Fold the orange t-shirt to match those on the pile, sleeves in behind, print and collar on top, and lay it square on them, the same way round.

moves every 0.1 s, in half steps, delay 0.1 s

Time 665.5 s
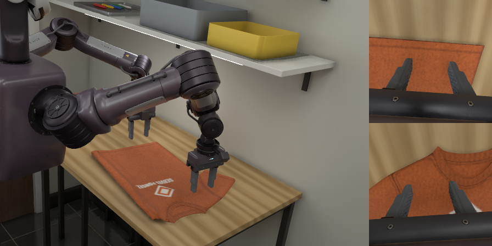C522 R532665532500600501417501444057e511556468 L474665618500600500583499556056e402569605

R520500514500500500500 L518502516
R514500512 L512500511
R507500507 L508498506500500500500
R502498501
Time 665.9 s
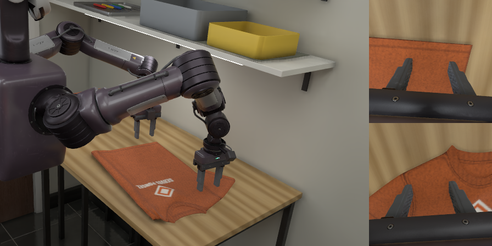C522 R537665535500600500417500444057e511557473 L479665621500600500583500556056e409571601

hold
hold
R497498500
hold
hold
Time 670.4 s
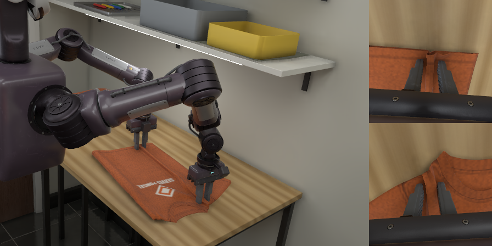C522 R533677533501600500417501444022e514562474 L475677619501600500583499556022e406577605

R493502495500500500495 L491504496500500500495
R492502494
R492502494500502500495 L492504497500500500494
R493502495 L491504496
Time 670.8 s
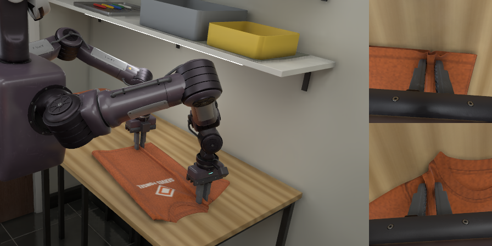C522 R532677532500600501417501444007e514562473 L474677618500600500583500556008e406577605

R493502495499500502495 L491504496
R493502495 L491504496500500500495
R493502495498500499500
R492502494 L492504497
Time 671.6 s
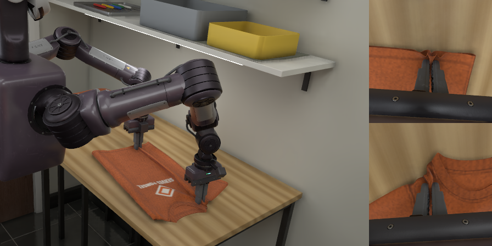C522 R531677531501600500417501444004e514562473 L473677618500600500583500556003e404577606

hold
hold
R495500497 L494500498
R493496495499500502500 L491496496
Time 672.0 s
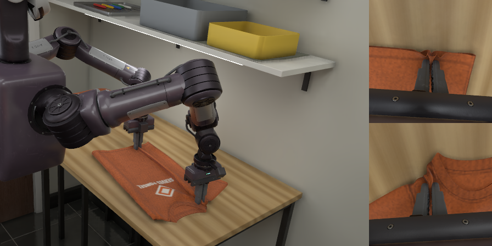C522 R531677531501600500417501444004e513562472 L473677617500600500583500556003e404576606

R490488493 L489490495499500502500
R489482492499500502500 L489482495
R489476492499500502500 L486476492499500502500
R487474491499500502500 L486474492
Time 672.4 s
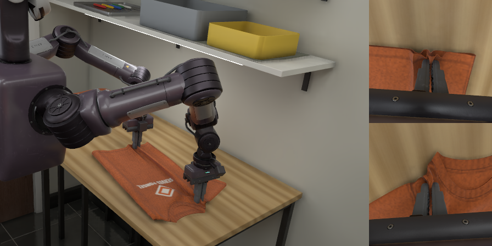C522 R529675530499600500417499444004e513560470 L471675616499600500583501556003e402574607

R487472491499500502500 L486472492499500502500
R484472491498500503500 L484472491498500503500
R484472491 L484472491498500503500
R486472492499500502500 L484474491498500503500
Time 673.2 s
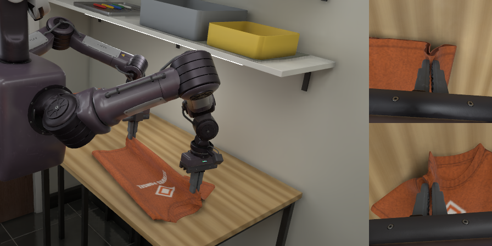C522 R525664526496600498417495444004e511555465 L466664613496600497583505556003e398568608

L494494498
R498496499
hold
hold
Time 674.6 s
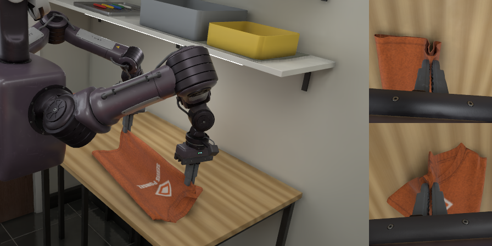C522 R519655522494600497417493444004e507551458 L460655609494600496583507556003e392562608

R471460482496500502500 L471462482e483468493
R473462483 L471464482498500503500e483478496
R473466483498500503500 L473466483e486476492
R476470483498500503500 L474470484498500503500e486470488
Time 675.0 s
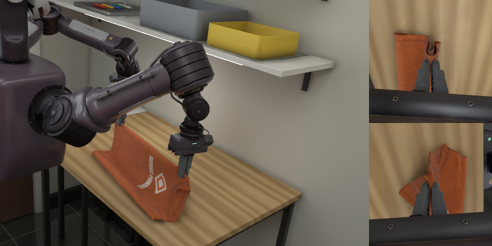C522 R513647519493600495417491444004e505549452 L454647605492600495583509555003e387555607

R476474483498500503500 L474474484e487476491
R476476483498500503500 L474476484498500503500e486484495
R474476484498500503500 L473476483498500503500e487480491
R473476483498500503500 L473476483498500503500e486474485
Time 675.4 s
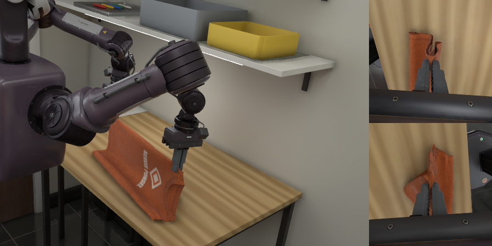C522 R509642516491599494418489444004e503548449 L450642602491599494582511555003e384551606

R471476482498500503500e481480492 L471476482498500503500e486478488
R471476482498500503500e480478493 L471478482498500503500
R473478483498500503500 L473480483498500503500
R474480484498500503500 L476480485498500503500
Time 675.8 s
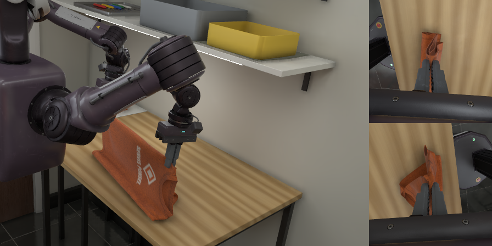C522 R502636511488599492418486445004e499545444 L444636598488599492582514555003e378546604

R480484486498500503500 L479484488498500503500e493488493
R484486488498500503500e488486499 L481486489498500503500e494484491
R486490492e486480502 L484490491e497486490
R489492495e488484504 L489494495e500488490
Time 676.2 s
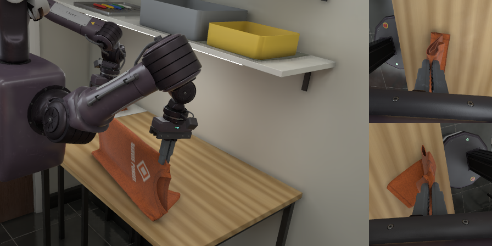C522 R499633509486599491418483445004e497544443 L440633596486599491582517555003e376543602

hold
L498498499
hold
hold
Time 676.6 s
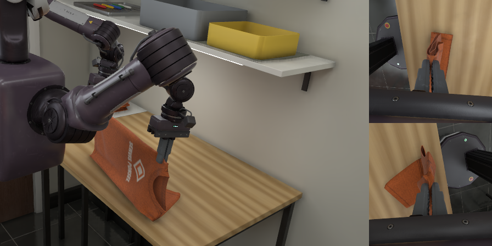C522 R498632508486599491418483445004e496542442 L439632595486599491582517555003e375542601

hold
hold
hold
hold
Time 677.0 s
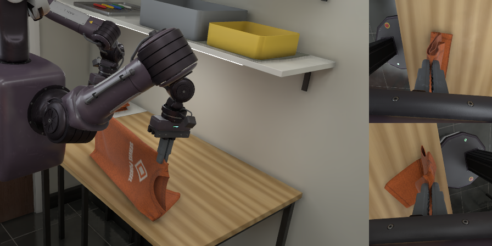C522 R498632508486599491418483445004e496542442 L439632595486599491582517555003e375542601

R497498498 L496498499499500502500
R495498497499500502500 L494498498
R491500496498500503500 L491500496498500503500
R487500494497500505500 L489500492497500505500
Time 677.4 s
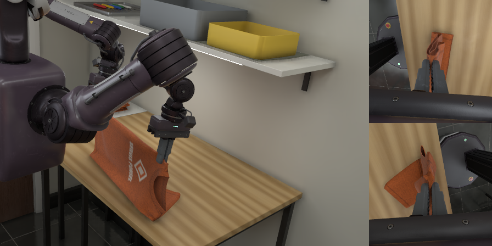C522 R498632508485598490418483445004e496542442 L439632595485598490582518555003e375542601

R484500491495500507500 L485500490495500507500
R484500488494500508500 L483500490495500507500
R484500488494500508500 L483502490494500508500
R487500491495500507500 L486502492495500507500
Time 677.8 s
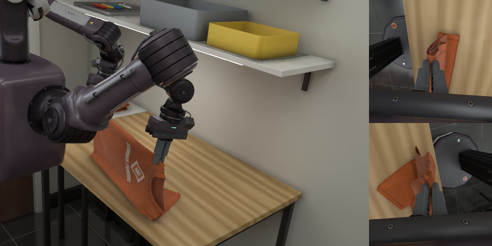C522 R495633506481597487419477446004e496542443 L436633593481597487581523554003e376542601

R491502496497500505500 L491502496498500506500
R496504499498500503500 L494504498
R500506500 L500506500498500503500
R502508501499500502500 L503510502
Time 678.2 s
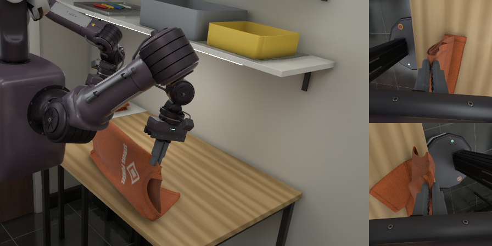C522 R493634505477596484420472446004e497542445 L435634592477596485580528554003e378542601

R503510502 L502512504
R505512503 L504514505
R507512505 L505512506
R510512507 L510514507
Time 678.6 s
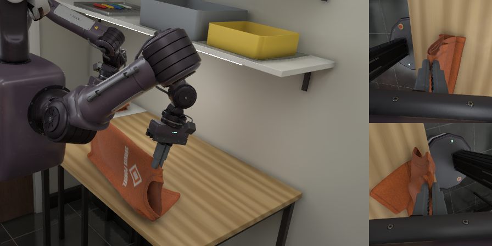C522 R495637506476596484420471447004e498542447 L436637593476596484580529553003e381544601

R511514508 L511514508
R515514510 L515514510
R517514514 L518514513
R521516515 L521516515
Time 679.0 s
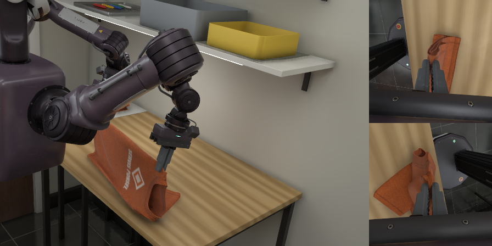C522 R498639508476596484421471447004e499543450 L439639595476596484579529553003e384545602

R521516515501500498500 L520518517501500498500
R521518515 L520518517
R521518515501500498500e517514524 L521518515501500498500
R520518514501500498500e522524521 L520520514501500498500
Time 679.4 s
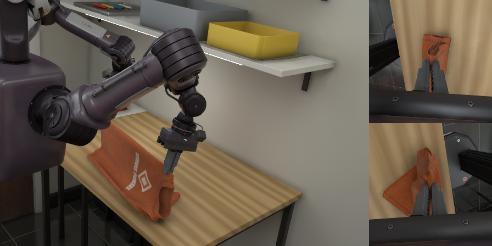C522 R504644512477596484420472446004e502544456 L445644599476596484580528553003e391549601

R520520514501500498500e519520521 L520520514502500497500
R520522514501500498500 L518522513
R518522516502500497500 L517522514
R518522513e514518522 L518524516501500498500
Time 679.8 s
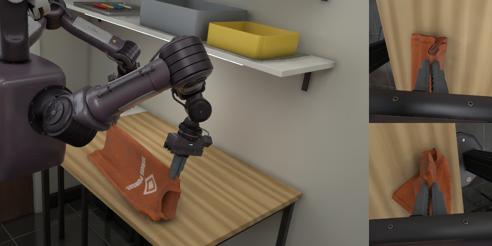C522 R508648515477596485420473446004e505547459 L449648602478596485580527554003e394551601

R518522513501500498500e518526520 L520524514502500497500
R520524514502500497500e517524522 L520524514
R520524514 L520524514502500497500
R520524514 L520526514
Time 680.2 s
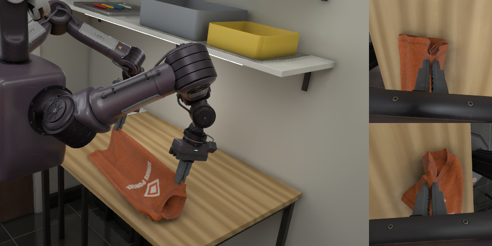C522 R513655519479597487420475446004e509552463 L455655606479597486580525554003e400556601

R520524514502500497500 L518526516502500497500e523532502
R521524515 L518526516
R520524514501500496500 L518524516502500497500
R520524514501500496500 L520524514502500497500
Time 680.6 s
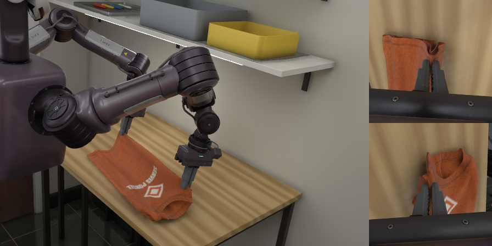C522 R519661522481597488419477446004e510555468 L460661609481597488581523554003e404562601

R520524514502500497500 L518524513
R517522514 L516522512502500497500
R516520512501500498500 L516520512e521536498
R515518513 L515520513
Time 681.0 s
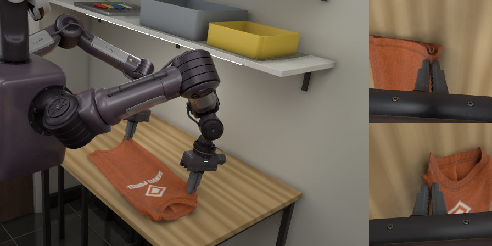C522 R523666525483598488419479445004e511557472 L464666612483598489581521554003e408566600

R515518510501500498500 L514520512
R515516510 L512516511501500498500
R513514509501500498500 L513514509
R510510510 L511512508502500497500
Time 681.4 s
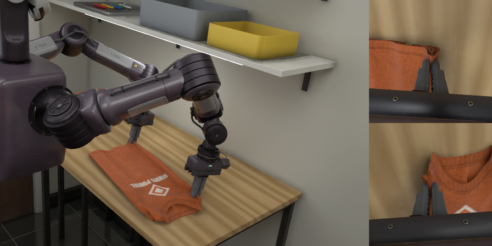C522 R527670528483598489419480445004e512559476 L468670615483598489581520555003e412572599

R511508508501500498500 L509510509
R511508508502500497500 L509508509
R510508507 L510508507
R508506506 L510508507501500498500e517528490
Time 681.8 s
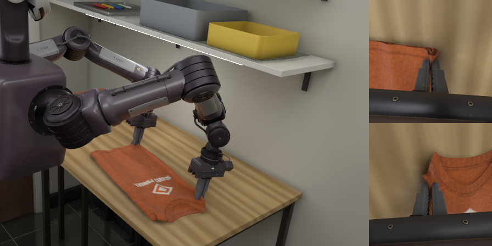C522 R530673530485598490418482445004e513562479 L471673617484598490582518555003e416576596

R508504506 L505506506e512526494
R504504505 L501504506
R500502503 L500500503
hold
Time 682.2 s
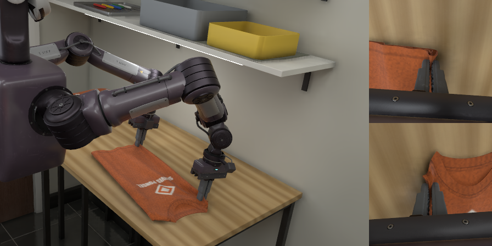C522 R532675531485598490418482445004e513563481 L474674618485598491582518555003e417579595

hold
hold
L496500499
hold
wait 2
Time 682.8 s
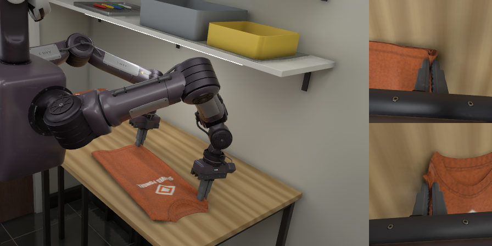C522 R532675531485598490418482445004e513563481 L474674618485598491582518555003e417579595

R498498499501500498509 L494498498500500500510
L494498498498500499503
R497496500498500499510 L496498499500500497507
R499496502498500499505
R499496502500500500506 L497498500500500500507
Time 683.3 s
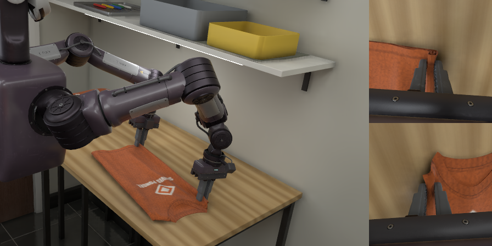C522 R532674531486599490418483445014e513563480 L474674618486599490582517555013e417579596

hold
R498496499501500498515 L498496499501500498513
hold
R497494500501500498524 L496496499501500498506
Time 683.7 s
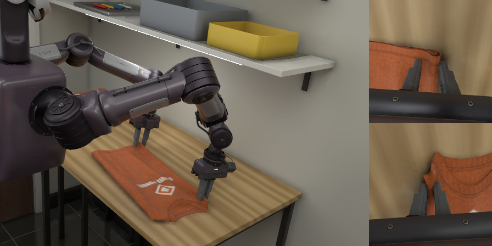C522 R533674532486599491418483445020e513562480 L474674619486599491582517555030e417578596

L496494499
R498494499501500498504 L496494499501500498505
R498494499 L496494499
R498492499502500497504 L496494499502500497503
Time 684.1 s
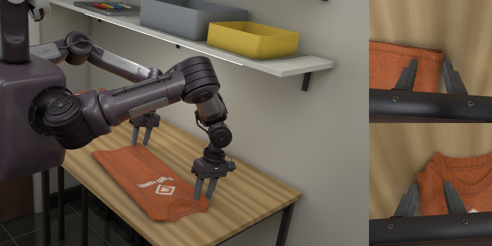C522 R533673532487599492418485445040e513562479 L474673619487599491582515555041e416577597

R497490500503500495500 L497492498503500495500
R496488499503500495500 L494490498503500495500
R496484499502500494500 L494486498503498495500
R496482499501500496503 L496482499502500497504
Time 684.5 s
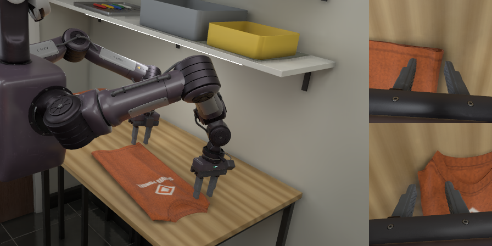C522 R533672532490599494418488444044e512561477 L474672619490599494583512555044e413575599

R497478498502500497500 L496478499502500497500
R497476498502500497500 L494476498503500495500
R497472498503500495500 L494472498503500495500
R494472498503500495503 L492474497503500495503
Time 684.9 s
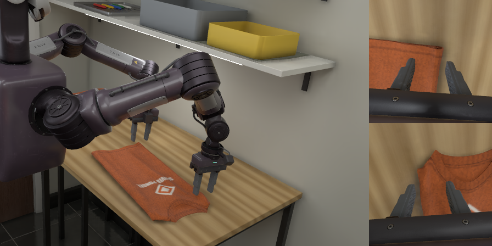C522 R532667532493600495417491444047e511558474 L474667619493600496583508556048e409572601

R494474498502500497500 L494474498503500495500
R494478498502500497500 L495478497501500496500
R495484497502500497500 L495484497
R495486497 L493488495501500498500
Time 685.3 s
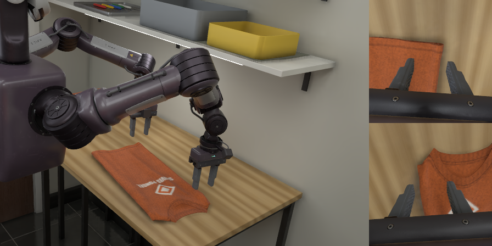C522 R532662531496600498417495444050e510555470 L473662618497600498583504556051e405568603

R494492498501500498500
hold
hold
R497498500500500500503 L497500500500500500503
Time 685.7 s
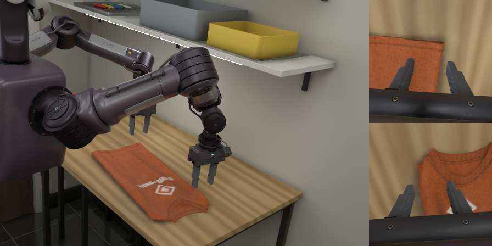C522 R531661531497600499417497444050e510555469 L473661618497600499583503556051e404567603

R496496499501502498500 L497498498498502499500
R491494499501504498505 L497496493498504499505
R486494500504506498500 L500494490498506499500
R482496502504508498500 L504494488500508497500
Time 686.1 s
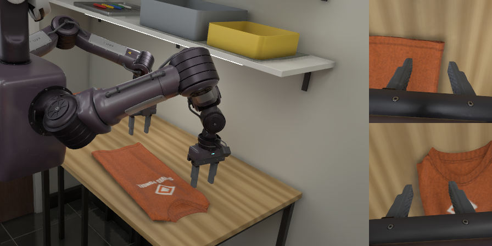C522 R531660531498600499416497445055e510554468 L473660617497600498584503555056e404567603

R478496504504510498500 L506496485501510498500
R475494507504512498504 L507496483500512500504
R473494507504514501500 L510496483498514499500
R470496508504518501500 L511496481498518499500
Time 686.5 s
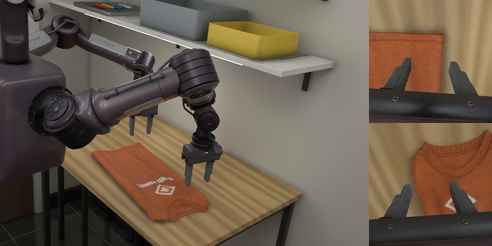C522 R526659532499600503412501453059e510555464 L475660614498600498588503547060e405566602

R466496510506520499500 L513496478500520500500
R463496511506520499505 L516496474501520498504
R463496511506520499500 L517496473501520498500
R460496511504522501500 L517496473500522497500
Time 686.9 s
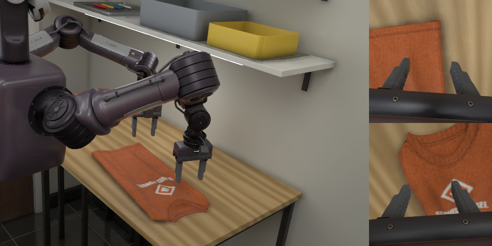C522 R519659534500600507406502467064e510556462 L479659608498600498594502533064e409565599

R460496511504524501500 L519498474498524499500
R459496513506524499504 L518498471500526500505
R458496514507524500500 L519498470501526498500
R456496513506526502500 L521496471501524498500
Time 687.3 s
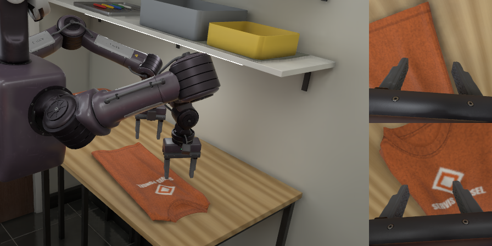C522 R511659537502599510402503483068e510556462 L483659603498600498599502517069e412565596

R456498513504526501500 L520496472501524498500
R458498514506524499504 L520496472500526500503
R456498513504524501500 L520498472500526500500
R459496513506524502500 L521498471501524498500
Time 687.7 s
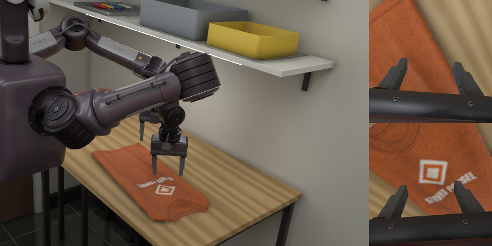C522 R502658540504599514400504502072e511556464 L488658597498600499600502497072e416564590

R461496514506524502500 L520498472500524497500
R460498511504524501503e504504522 L519496474500524497504
R462498512504522501500 L516496477501522498500
R465498512504520501500 L516498477500520500500e522518479
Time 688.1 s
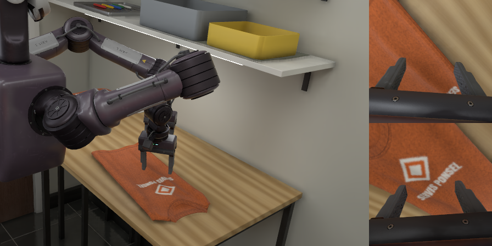C522 R493658543506598517403502523075e511556469 L494658590499600499597500476076e421564584

R469498510504518501500 L516498477500518500500
R471498509503518500500 L512500479501518498500
R473498510503516500500 L511498481501516498500
R474498509504514501503 L509498484500514500503
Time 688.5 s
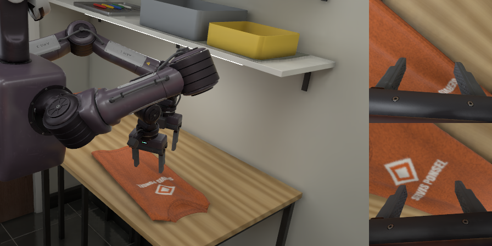C522 R487658545509598519407501537075e510555475 L498658585500600500593500463076e424566581

R479498505503510500500 L506498487500510500500
R485498504503508500500 L505498489501508498500
R488498504502506501500 L503498492501506498500
R490498503500504500500 L501498496500504500500
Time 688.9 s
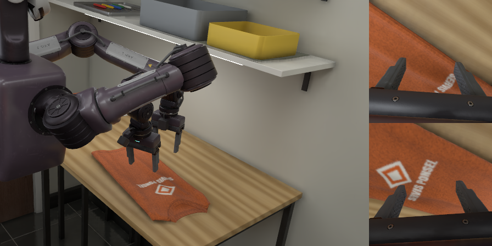C522 R483658547510597520410500544078e509554477 L500658583500600501590500456079e426566578

R494498501
hold
hold
hold
hold
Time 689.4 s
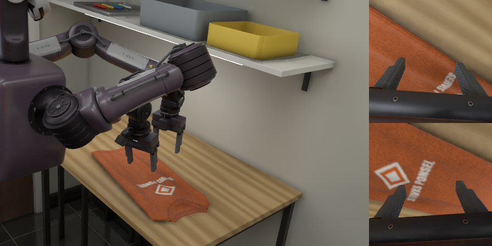C522 R482658547510597520411500545078e509554478 L501658582500600500589501455079e426566577

hold
hold
L494498501
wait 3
B500503497
L496500499 B501511487
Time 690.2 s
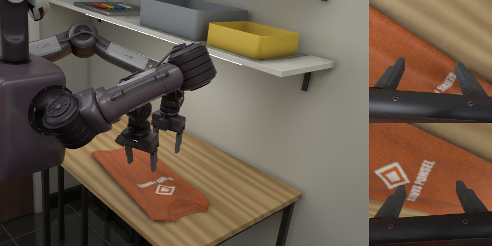C522 R482658547510597520411500545078e509554478 L500658583500600500589501455079e426566578

B503523472
L493498503498500499500 B505534458
B506544447
B508551438
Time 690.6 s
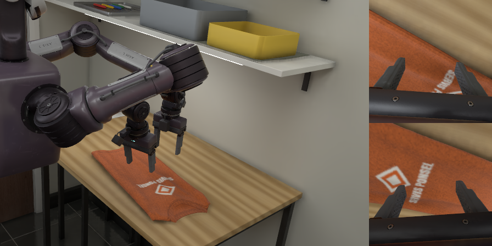C522 R480658546512597519416500554078e497554475 L502658580500600500584500446079e427566585

B509555432
B510556430
B509556430
B509553434
